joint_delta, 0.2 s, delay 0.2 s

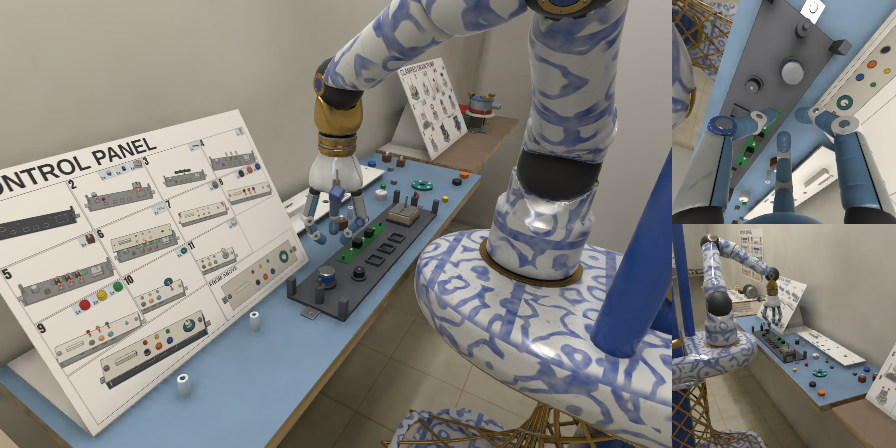R joints -91 44 -86 131 53 59 -28, 364 129 80, 0 0 -100, 100 2 0, 27, tips 0 -20 146, 20 12 146, -18 10 147. Torso joints 527. Base. Camera 57 663 433, 43 -76 -48, -86 -51 3

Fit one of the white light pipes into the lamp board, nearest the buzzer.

R446567563356530569674499t500499500i498498500m500501500 B500500500
